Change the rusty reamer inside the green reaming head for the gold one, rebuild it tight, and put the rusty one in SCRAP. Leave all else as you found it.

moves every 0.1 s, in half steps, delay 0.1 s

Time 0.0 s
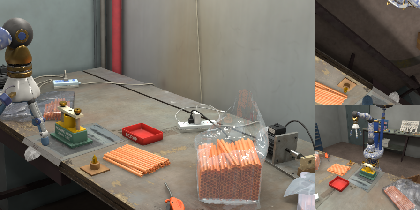C519 R421620551500600500421500561142t500418647i571541647m429541647e354577508

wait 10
R500496500
R500488500e500490500
R500478500e500476500
R500468500e500464500
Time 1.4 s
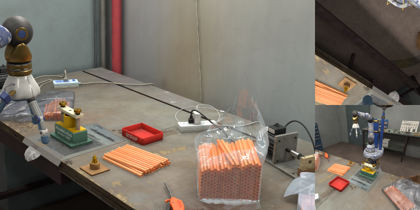C519 R421618551500600500421500561142t500418647i571541647m429541647e355576509

R500458500e500460500
R500448500e502458501
R500450500e502458501
R500456500e500458500
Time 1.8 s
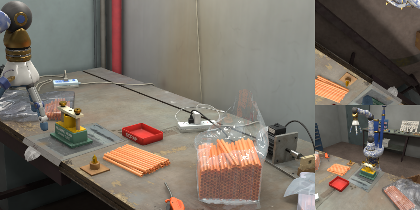C519 R421609550500600500421500561142t500418647i571541647m429541647e355568509

R500458500e500458500
R500456500e500458500
R500456500e500458500
R500458500e500458500
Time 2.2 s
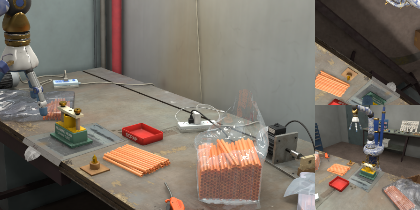C519 R421600551500600500421500561142t500418647i571541647m429541647e355559509

R500458500e500458500
R500460500e500458500
R500458500e500458500
R500458500e500458500
